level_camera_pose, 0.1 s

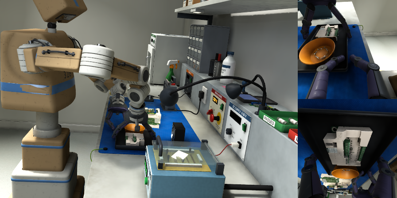R -23 452 1107, -3 91 41, -100 0 -8, 126, tips 0 -83 141, 0 83 142. L -105 452 1198, 8 53 -84, -100 0 -9, 12, tips 0 14 146, 0 -14 147. Camera 469, 2 25 97, 100 -8 0
R494613527497591541400500492126t500500500i500500500 L474613550508553416400500491012t500500500i500500500

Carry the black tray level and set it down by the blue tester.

Rt500516506i500469509 L474613550508553416400500491003t500495500i500505500
